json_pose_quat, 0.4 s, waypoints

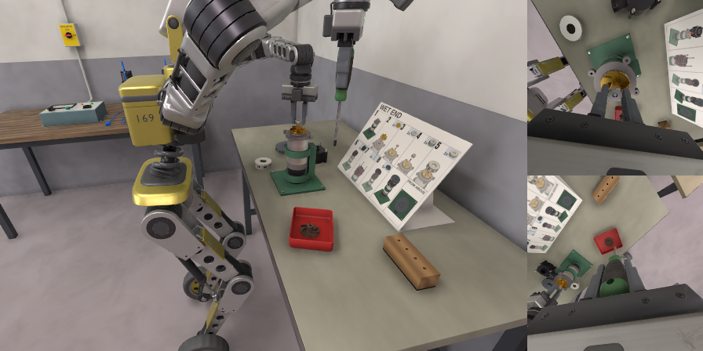R 374 -314 449, -1 0 -100, -50 -87 1, 32. L 395 45 245, 0 0 -100, 86 -52 0, 24. Base. Camera 118 -868 565, 14 86 -49, 98 -17 -2
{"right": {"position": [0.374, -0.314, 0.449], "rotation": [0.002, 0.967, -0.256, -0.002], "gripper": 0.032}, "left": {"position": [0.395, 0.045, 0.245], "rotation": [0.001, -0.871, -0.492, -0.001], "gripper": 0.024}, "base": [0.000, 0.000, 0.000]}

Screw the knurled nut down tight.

{"right": {"gripper": 0.023}, "left": {"rotation": [0.001, -0.996, -0.093, -0.002], "gripper": 0.000}}
